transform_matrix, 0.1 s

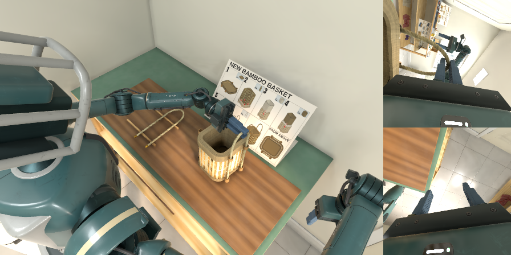R 477 -511 233, 1 1 -100, 58 -82 0, 73. L 523 -180 288, -7 -100 -1, 13 -2 99, 10. Base. Camera 75 -399 901, 43 45 -78, 72 -70 0
right matrix: 0.817 0.577 0.007 0.477 0.577 -0.817 0.007 -0.511 0.010 -0.002 -1.000 0.233; gripper: 0.073
left matrix: 0.989 0.133 -0.071 0.523 -0.069 -0.020 -0.997 -0.180 -0.134 0.991 -0.010 0.288; gripper: 0.010
base: 0.000 0.000 0.000

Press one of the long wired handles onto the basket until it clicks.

right matrix: 0.817 0.577 0.007 0.477 0.577 -0.817 0.007 -0.511 0.010 -0.002 -1.000 0.232
left matrix: 0.989 0.133 -0.070 0.524 -0.068 -0.017 -0.998 -0.179 -0.134 0.991 -0.008 0.281; gripper: 0.000
